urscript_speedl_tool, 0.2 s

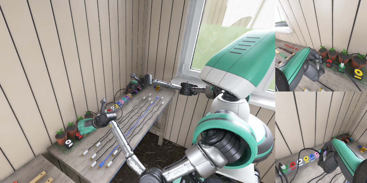R -57 558 952, -53 85 -2, -21 -11 97, 0, tips 17 39 108, 19 53 109, 6 46 62, -10 43 55, -23 42 50. L -273 602 610, -24 86 45, 96 14 25, 0, tips 18 -39 108, 19 -53 108, 6 -46 62, -10 -43 56, -22 -42 50. Base. Camera 734, 2 50 87, 100 -3 0

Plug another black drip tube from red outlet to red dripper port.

speedl(in_tool([0.115, -0.096, 0.074, -0.07, 0.57, 0.45]), a=5) # right
rq_move(255) # right
set_thumb([0.000, 0.000, 0.000]) # right
set_index([0.000, 0.000, 0.000]) # right
set_middle([0.000, 0.000, 0.000]) # right
set_ring([0.000, 0.000, 0.000]) # right
set_little([0.000, 0.000, 0.000]) # right
speedl(in_tool([-0.002, -0.038, -0.021, 0.10, 0.51, -0.39]), a=5) # left
rq_move(255) # left
set_thumb([0.000, 0.000, 0.000]) # left
set_index([0.000, 0.000, 0.000]) # left
set_middle([0.000, 0.000, 0.000]) # left
set_ring([0.000, 0.000, 0.000]) # left
set_little([0.000, 0.000, 0.000]) # left
set_base([0.000, 0.000, 0.00])
